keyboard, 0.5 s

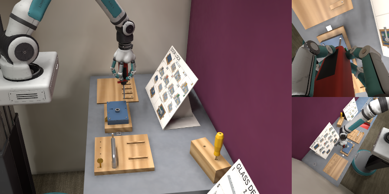R -93 684 1350, -3 100 2, 37 3 -93, 39, tips 0 -29 146, 22 -1 144, 8 24 144, -20 20 145, -28 -12 147. Base. Camera 1713, 1 51 86, 100 -2 0

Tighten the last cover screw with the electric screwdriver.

> d1 f4 s1 j1 x15 ring -2 -1 0 little 0 -2 1
